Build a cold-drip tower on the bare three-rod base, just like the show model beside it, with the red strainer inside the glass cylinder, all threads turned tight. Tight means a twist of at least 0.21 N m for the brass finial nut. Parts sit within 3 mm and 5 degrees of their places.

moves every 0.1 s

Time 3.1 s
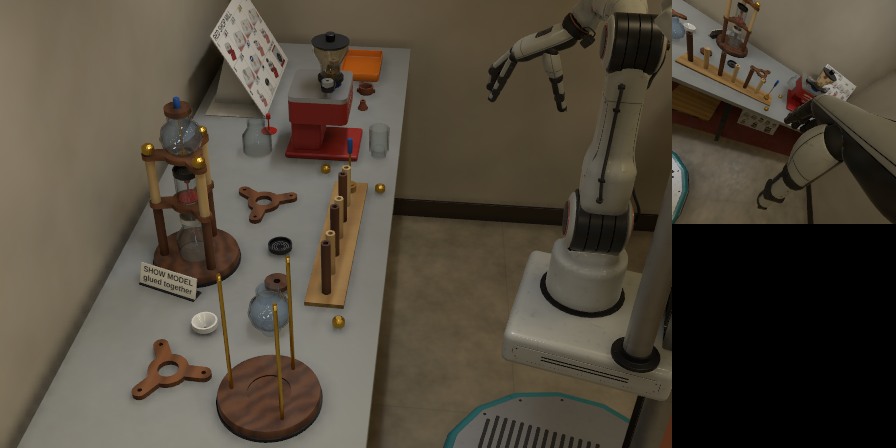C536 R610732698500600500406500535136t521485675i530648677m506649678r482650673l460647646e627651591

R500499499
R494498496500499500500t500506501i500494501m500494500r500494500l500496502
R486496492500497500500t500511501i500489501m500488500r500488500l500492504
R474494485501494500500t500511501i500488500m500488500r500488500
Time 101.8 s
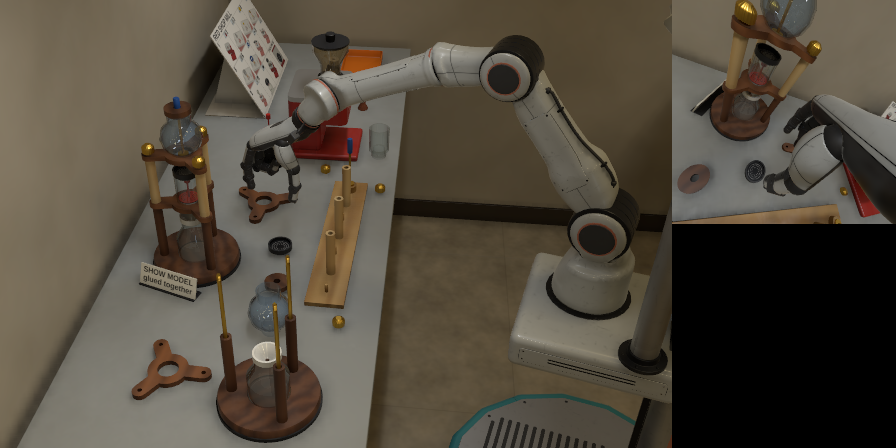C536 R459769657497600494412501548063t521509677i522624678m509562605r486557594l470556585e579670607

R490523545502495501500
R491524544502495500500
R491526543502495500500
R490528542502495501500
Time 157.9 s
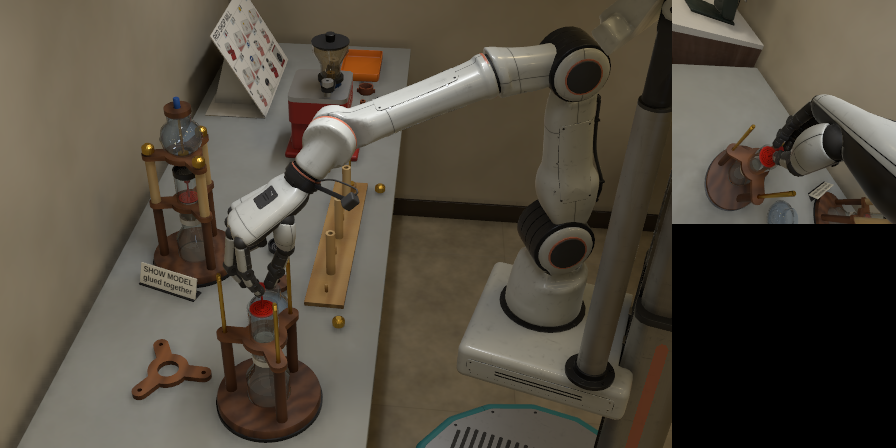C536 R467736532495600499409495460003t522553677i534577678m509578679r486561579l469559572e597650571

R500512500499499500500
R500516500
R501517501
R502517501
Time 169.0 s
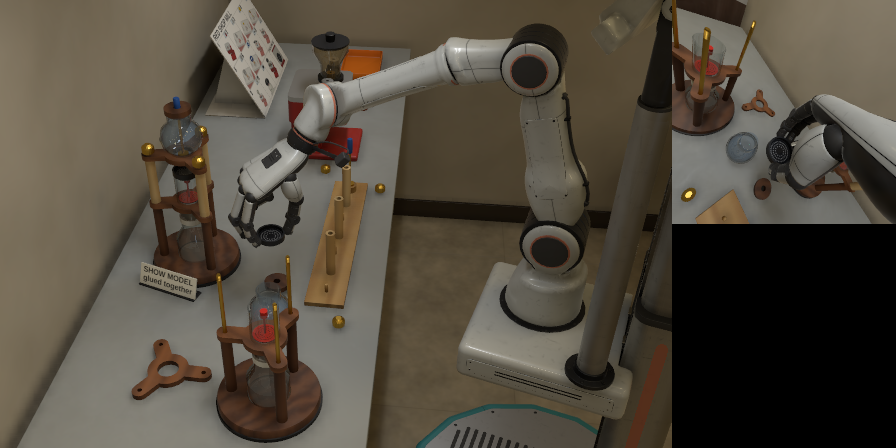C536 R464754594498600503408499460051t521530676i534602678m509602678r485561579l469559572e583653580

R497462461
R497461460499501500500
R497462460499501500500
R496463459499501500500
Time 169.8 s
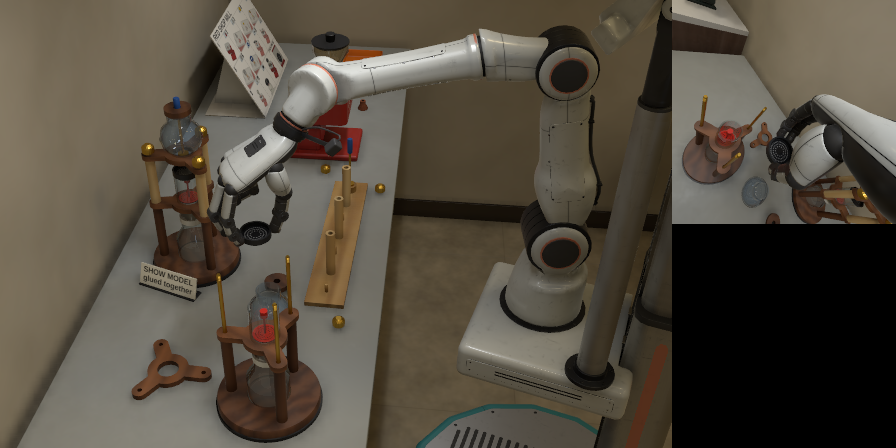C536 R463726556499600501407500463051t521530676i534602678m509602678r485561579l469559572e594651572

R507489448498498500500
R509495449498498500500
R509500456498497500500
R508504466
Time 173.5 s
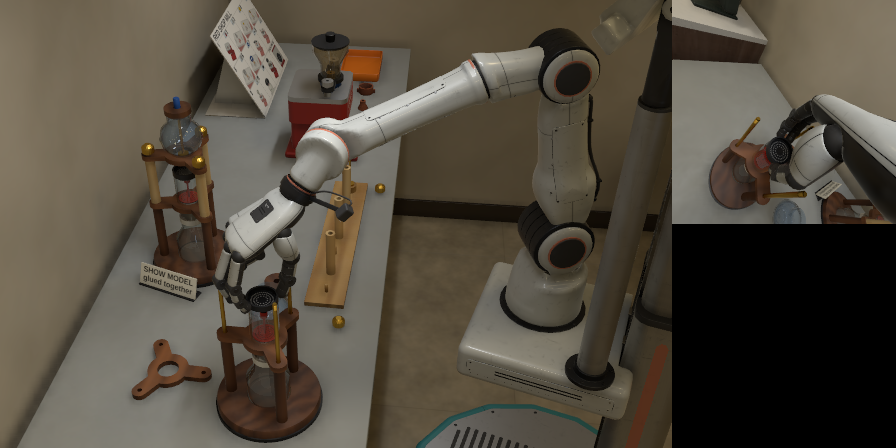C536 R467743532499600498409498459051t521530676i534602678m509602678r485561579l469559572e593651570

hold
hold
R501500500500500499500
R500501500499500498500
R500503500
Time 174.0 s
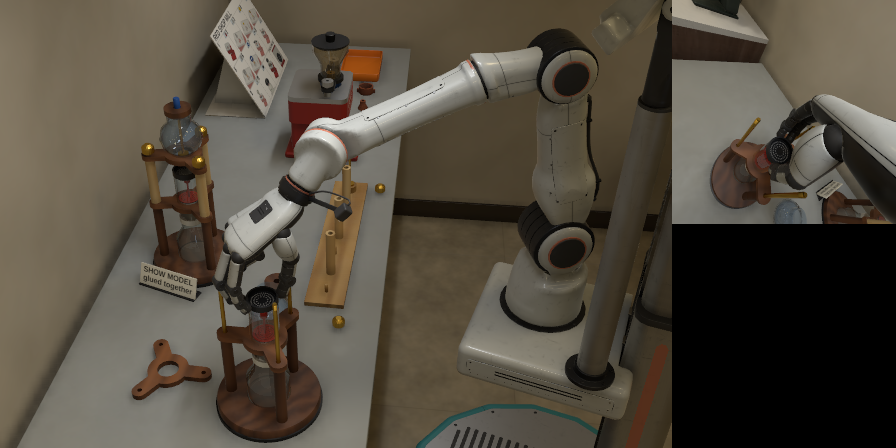C536 R467744532500600498409499459051t521530676i534602678m509602678r485561579l469559572e591651570

R501504501
R502504501
R501504501
R501505501
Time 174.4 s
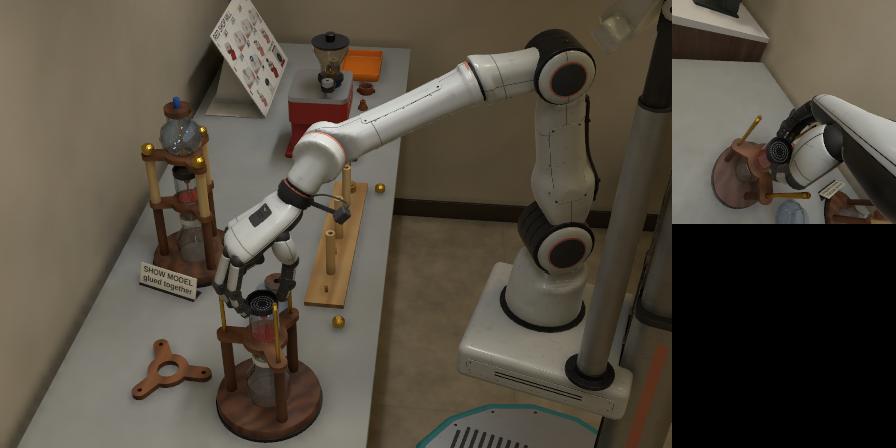C536 R466746532501600497409500459051t521530676i534602678m509602678r485561579l469559572e591651570

R501504501
R501499501
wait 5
R501499500t501511499i500494499m500495499
R501498500t500504500i500498500m500498500
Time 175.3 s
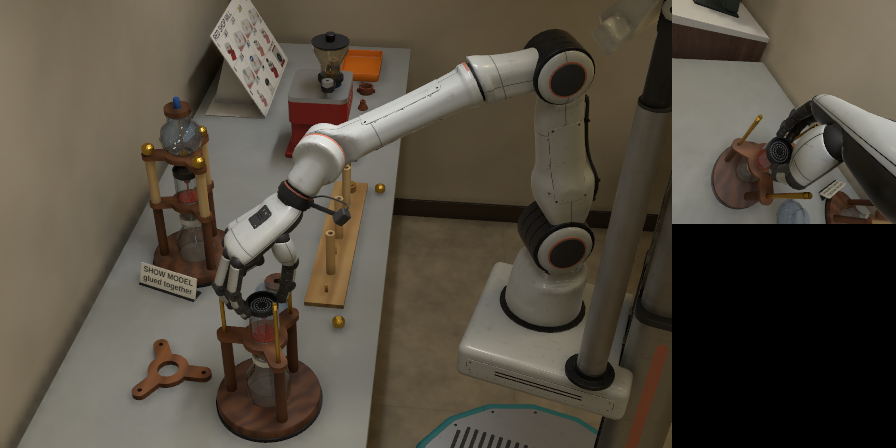C536 R466746532501600497409500459051t521529677i534602678m509602678r485561579l469559572e591651570

Rt500499500i500501500m500501500
Rm500501500
Rt500499500i500502500m500502500
Rt500498500i500502500m500502500
Rt500496500i500505500m500505500r500500501l500500501
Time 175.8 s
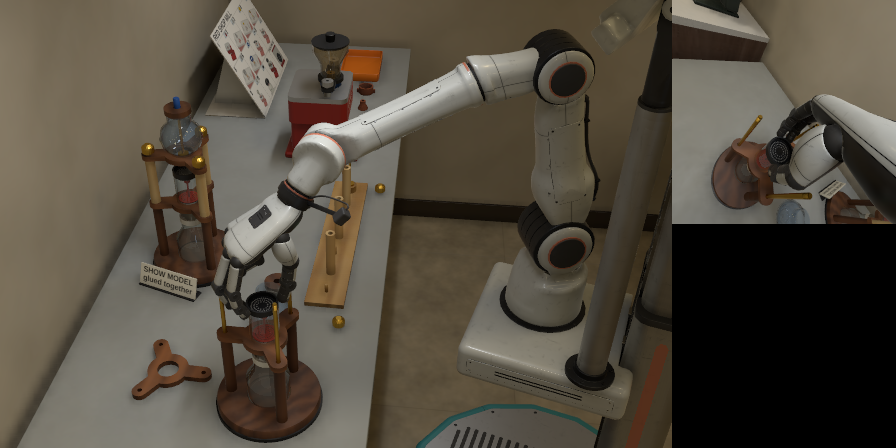C536 R466746532501600497409500459056t521527677i534604678m509604678r485561579l469559572e591651570

Rt501494500i500506500m500506500r500500504l500500504
Rt501496500r500499506l501497507
Rr500497510l501498504
R501497501l501498506
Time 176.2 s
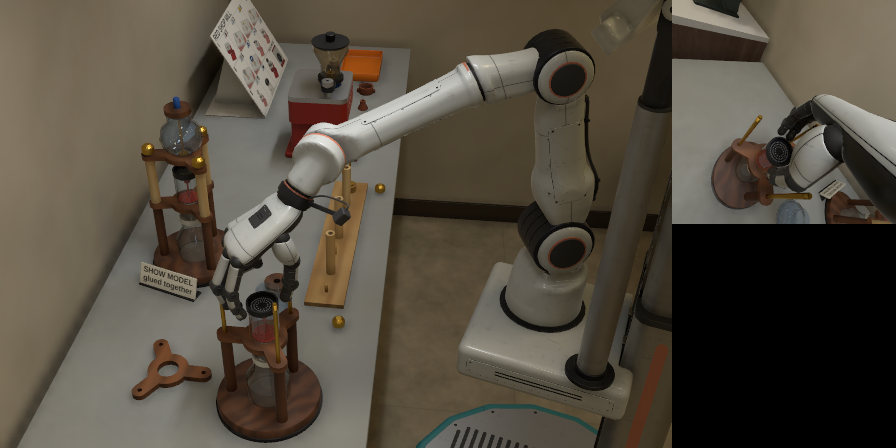C536 R466746532501600497409500459067t521522677i534610678m509610678r486559587l469557578e591651570

R501489501r500500503l501498504
R501478501r500500503l501498504
R501465501l501500502
R501459502t500503500i500496500m500496500r500499503l501500502
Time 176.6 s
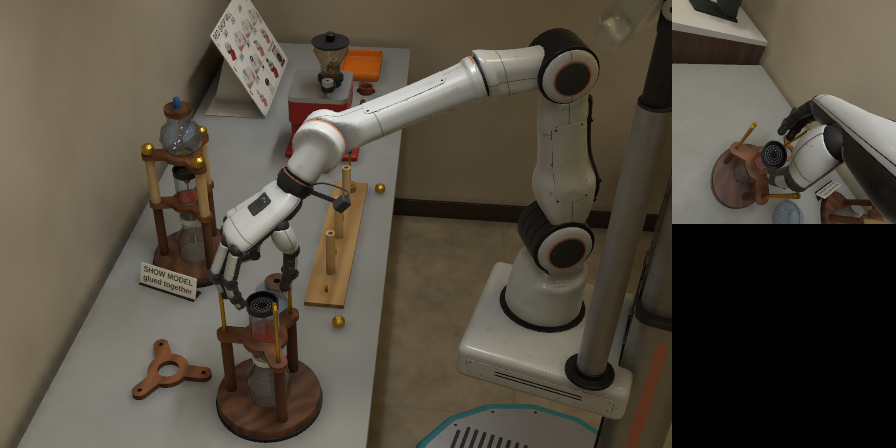C536 R466737532500600497409499459067t521522677i534610678m509610678r486558592l470555583e593651570

R503463506t500509500i500491500m500491500
R505471512500498500500t500512500i500487500m500487500r500499501
R509477526500497499500t500512500i500488500m500488500
R512482540499497499500t500509500i500493500m500494500
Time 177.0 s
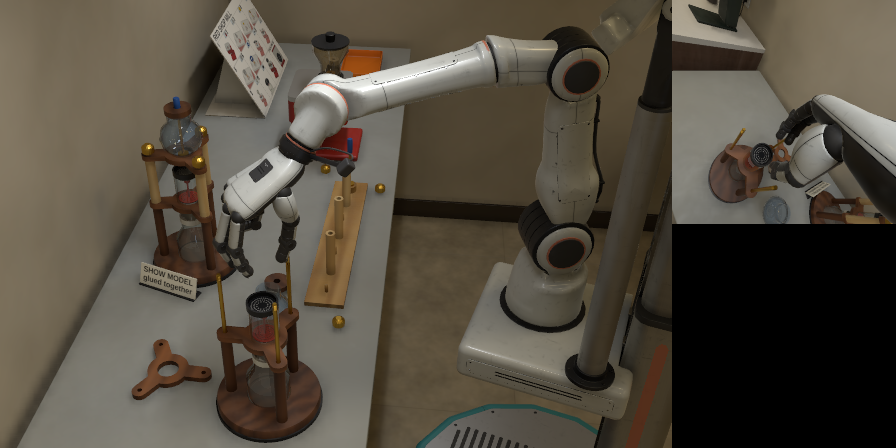C536 R468724538501600498410499457042t522534677i534597678m509597678r486557594l470555585e597650571

R515487548t500504500m500497500
R515493551499498499500t500500499i500499499m500498499
R515499553t500501500m500499500
R514504554
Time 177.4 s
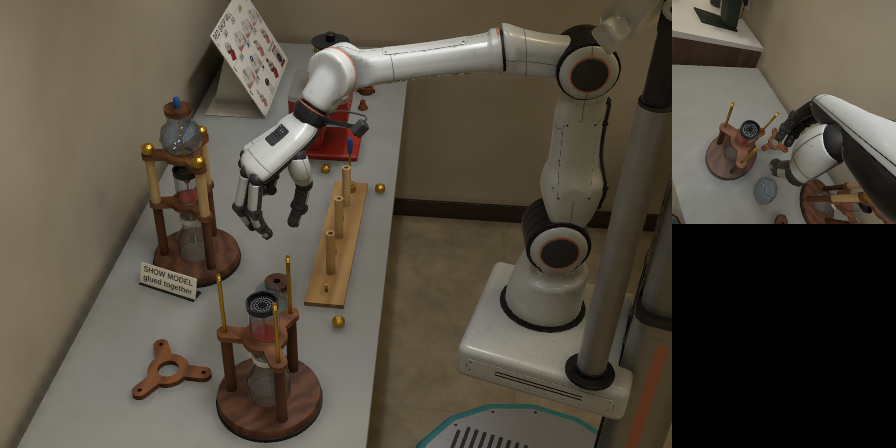C536 R474721559500600495411498454035t522537676i534594678m509594678r486557594l470555585e603650572

R514507554
R513510553
R513512552
R513514552
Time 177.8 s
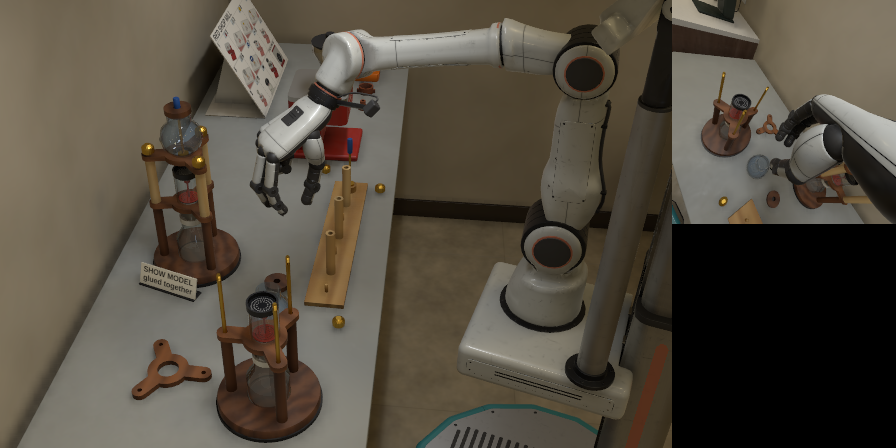C536 R479724581500600495411498454034t522539677i534594677m509594678r486557594l470555585e603650572

R513515552
R512516552502500499500
R512518552
R512519551
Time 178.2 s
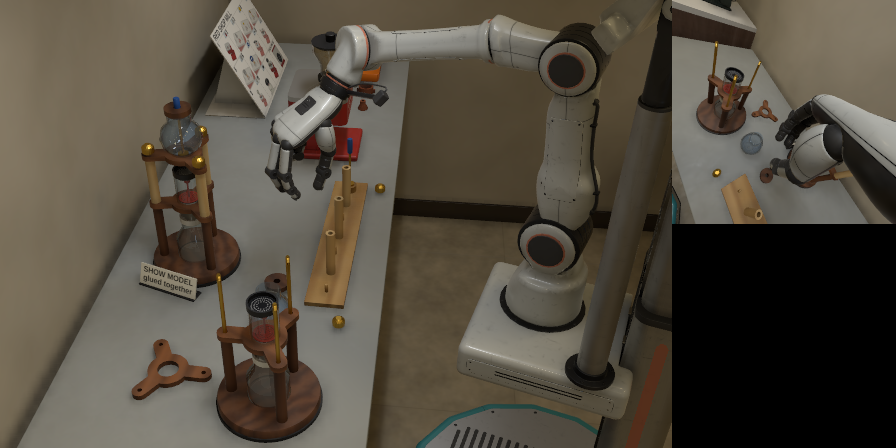C536 R484731603500600496411499454034t522539677i534594677m509594678r486557594l470555585e598650575

R512519550501499499500
R512519551
R512520550
R512520549501500500500
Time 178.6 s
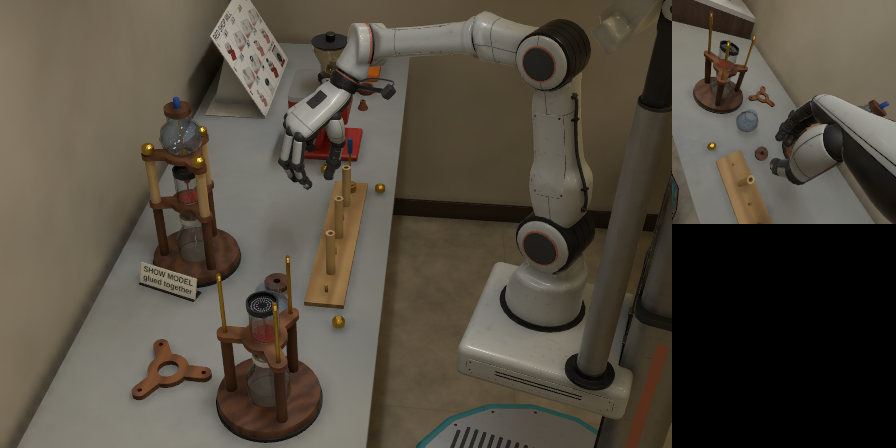C536 R488739625501600496412499453034t522539677i534594677m509594678r486557594l470555585e591652583

R511520548502499500500
R511520548
R511521548
R512521549501499500500
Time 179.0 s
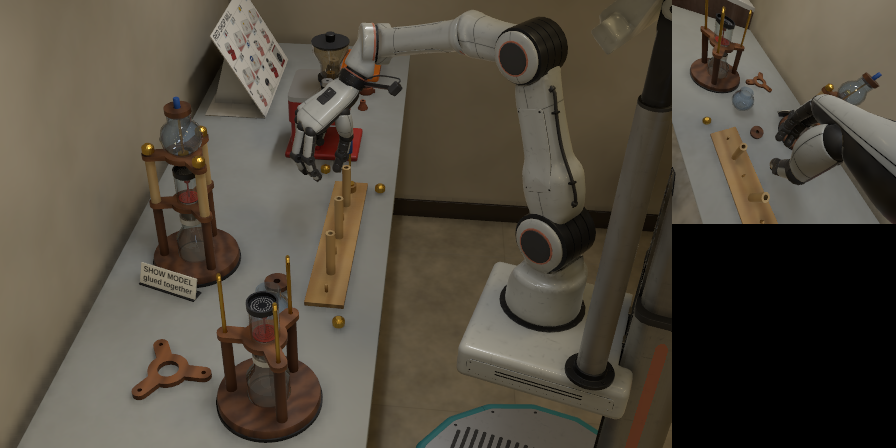C536 R492748646500600497412499452034t522539677i534594677m509594678r486557594l470555585e584655595

R512521549502498500500
R512521547
R511521547501498500500
R511522547501498500500
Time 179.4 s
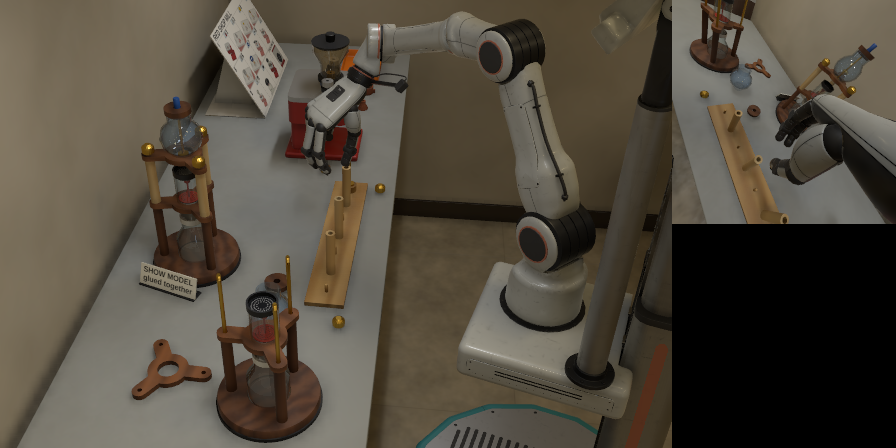C536 R497757668500600498414499450034t522539677i534594677m509594678r486557594l470555585e578663610

R511522547502498500500
R512522547502498500500
R512521545502497500500
R511520541501497500500
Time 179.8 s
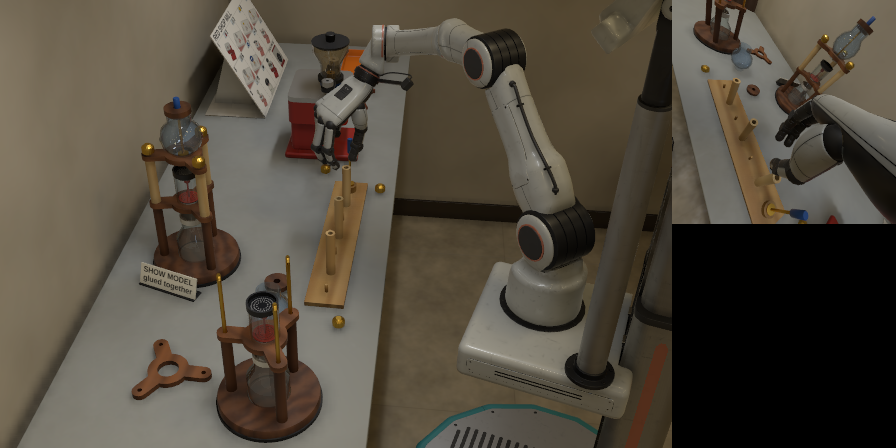C536 R501767689500600499416500446034t522539677i534594677m509594678r486557594l470555585e574674625

R507517530501498501500
R505514518
R502506508502499500500
hold
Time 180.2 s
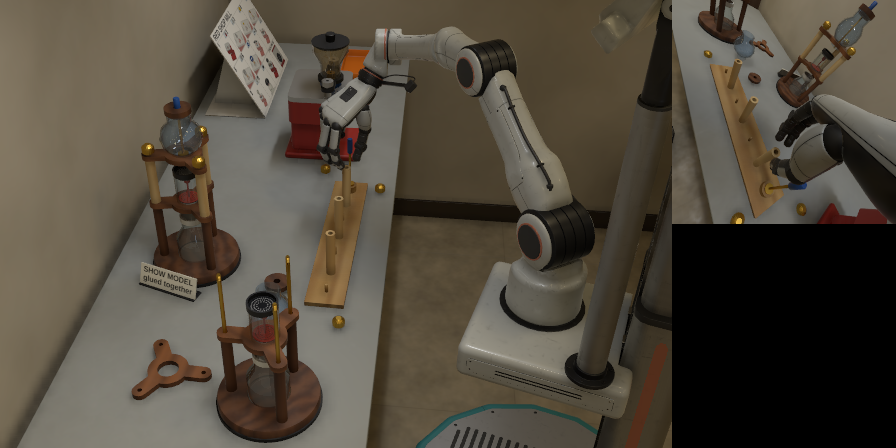C536 R503773698500600499417499444034t522539677i534594677m509594678r486557594l470555585e573682633

R500498498
hold
R501500499
R500504498
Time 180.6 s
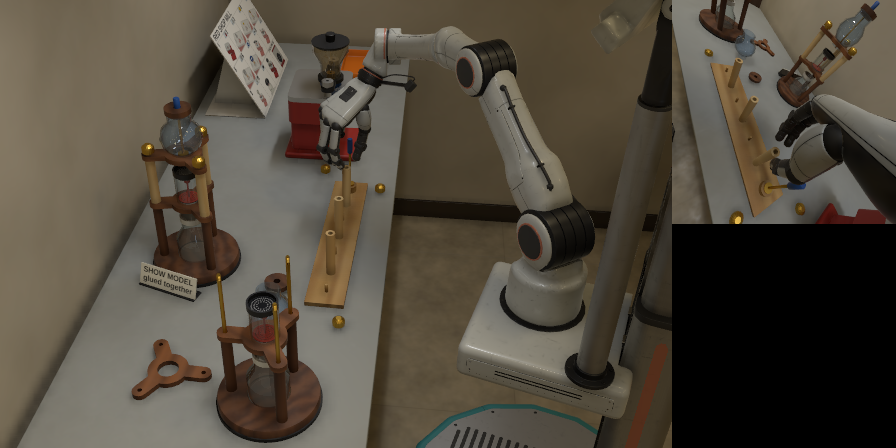C536 R503773698500600500417500444034t522539677i534594677m509594678r486557594l470555585e573682633

R500510497
R500514497
R500514498
R501512498
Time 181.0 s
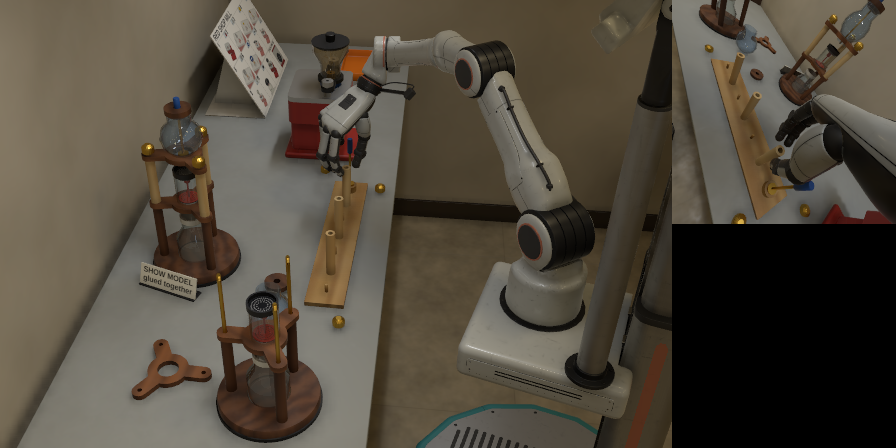C536 R503779698500600500417500444034t522539677i534594677m509594678r486557594l470555585e572683634

R501509499
R501504499
hold
hold
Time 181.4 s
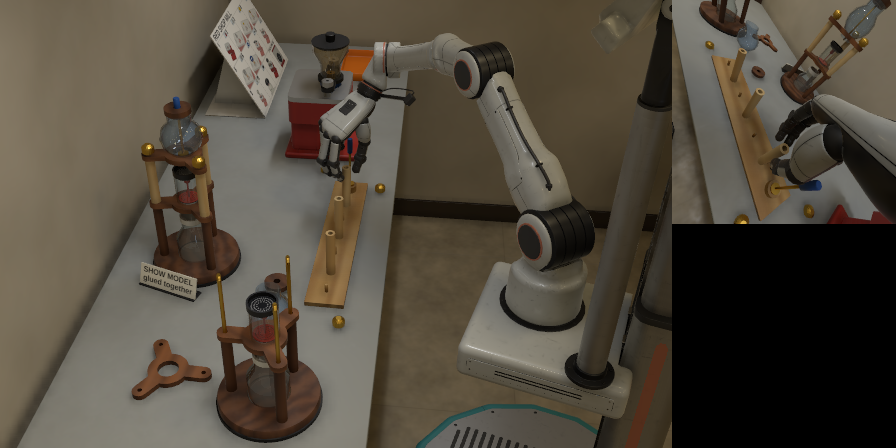C536 R503782698500600500417500444034t522539677i534594677m509594678r486557594l470555585e572684634

R500499499t500504500i500499501m500496500
Rt500506500i500497501m500494500
Ri500496500m500494499
Rt500505500i500494500m500494500
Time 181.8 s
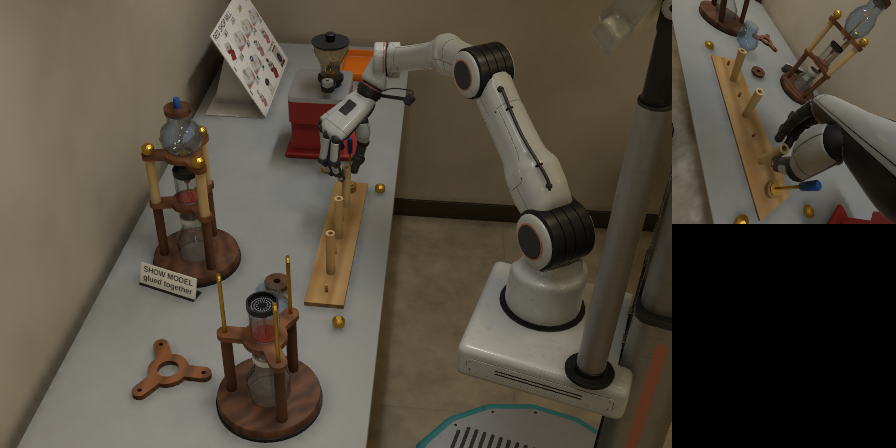C536 R503782698500600500417500444023t522544677i534590678m509588678r486557594l470555585e572684634

Rt499505500i500494500m500494500
Rt499505500i500494500m500495500
Rt500501500i500494500m500498500
Ri500494499m500499499
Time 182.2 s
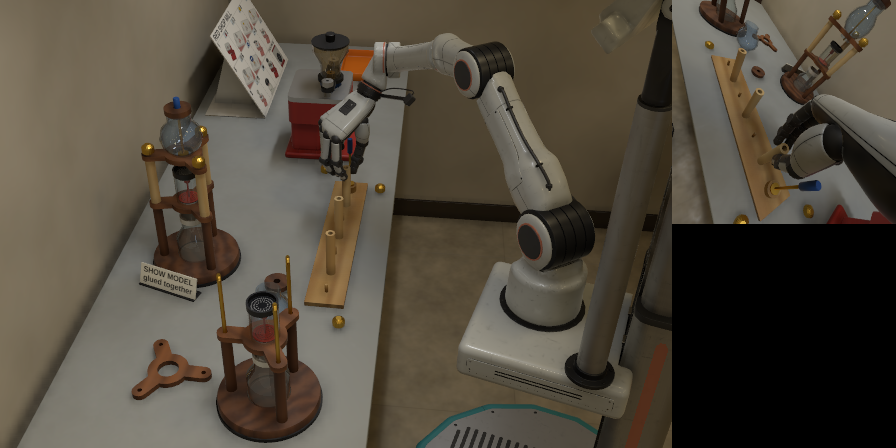C536 R503782698500600500417500444015t521547677i534583679m509584679r486557594l470555585e572684634

Rt500500499i500494499
Rt500506499i499498500m500497499
Rt501513497i499498499m499495498r500500497l500501498
Rt502518495i498496498m499492497r500500496l501500496
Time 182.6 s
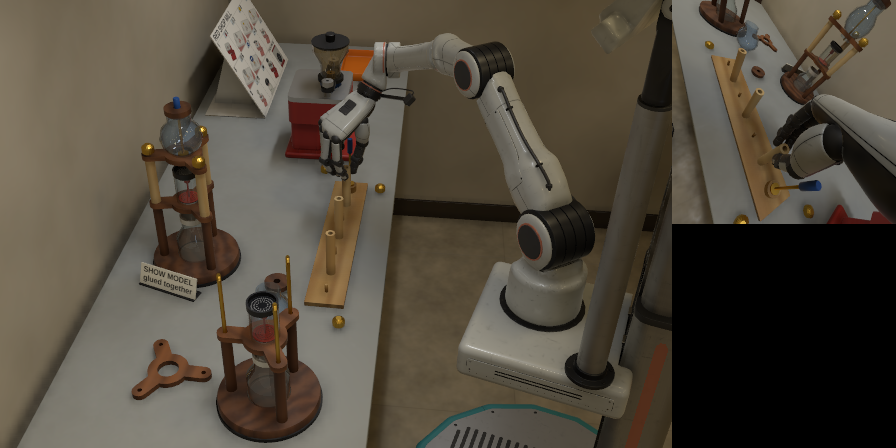C536 R503782698500600500417500444012t521549677i534581678m509583678r486557592l470556583e572684634

Ri498493498r500500496l501501496
Rt501515495i498492497m500491496r500500496l501501496
Rr500500496l501501496
Rr500501496
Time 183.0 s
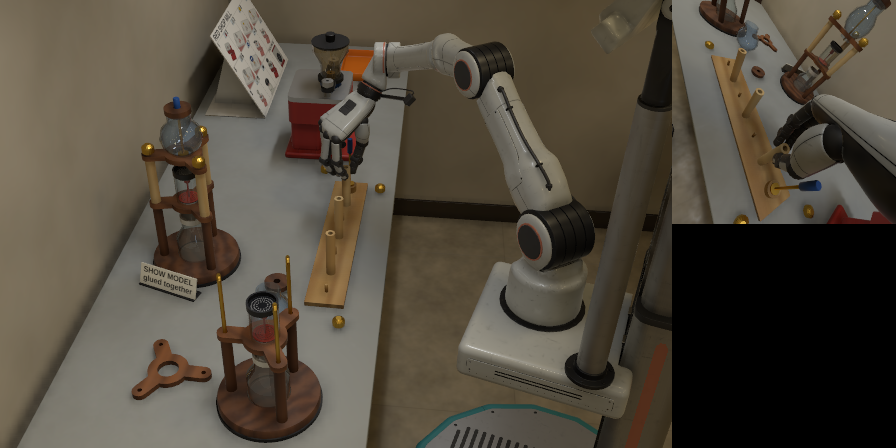C536 R503782698500600500417500444011t521549676i533580678m509583678r486557587l470557578e572684634

Rr500501496l500501497
hold
Ri499494498r500501496l500501497
hold
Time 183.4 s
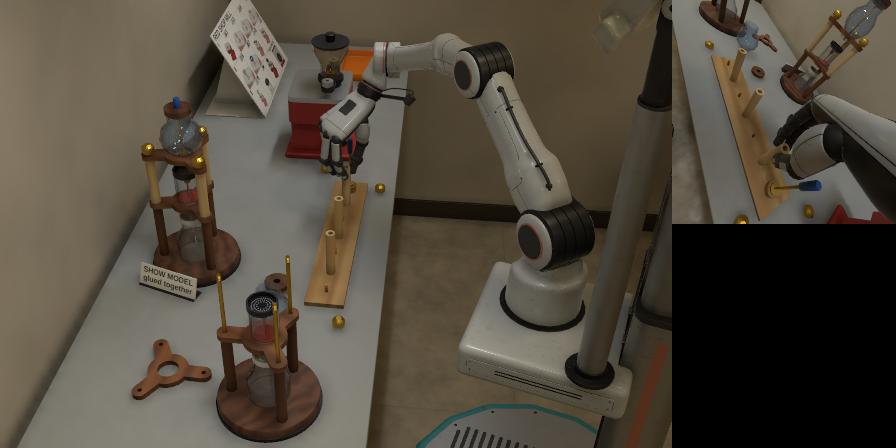C536 R503782698500600500417500444011t521549676i533580678m509583678r486558583l470558575e572684634

Rr499501497l500501498
hold
R501498498r499502498l500501499
hold
R500499498
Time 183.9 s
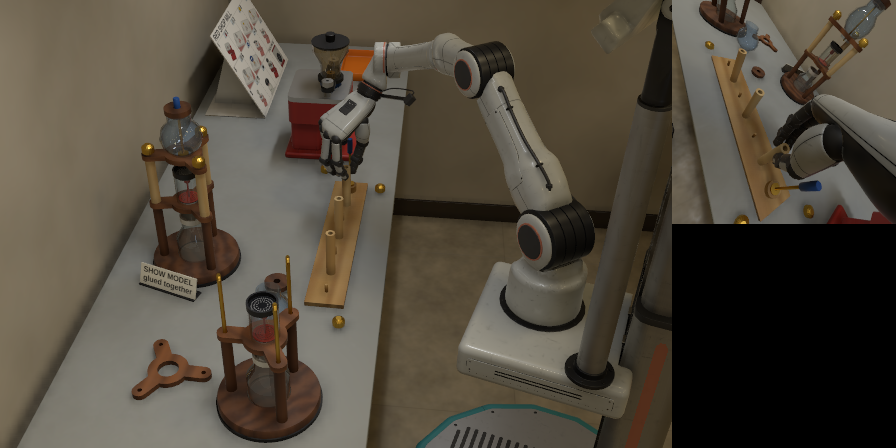C536 R503782697500600500417500444011t521549676i534580678m509583678r485560580l469559573e572684634

hold
hold
R501489499
R500480498
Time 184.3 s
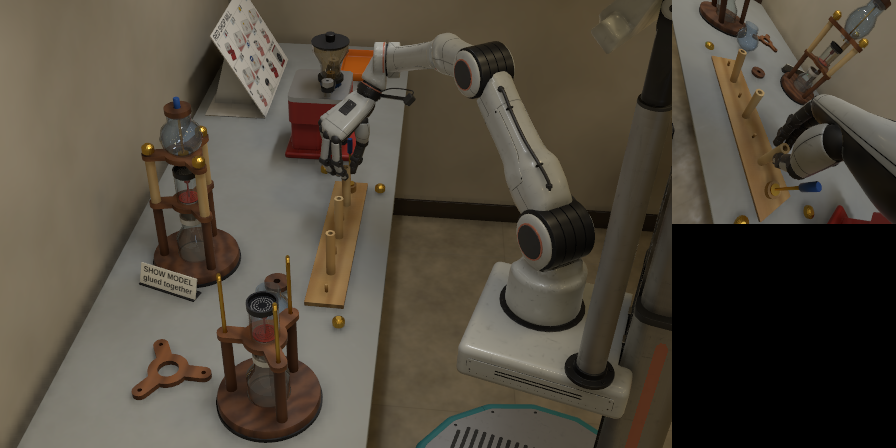C536 R503781697500600500417500444011t521549676i534580678m509583678r485560580l469559572e572683634

R498475495
R496477489
R490475479501499500500
R485472468501498500500
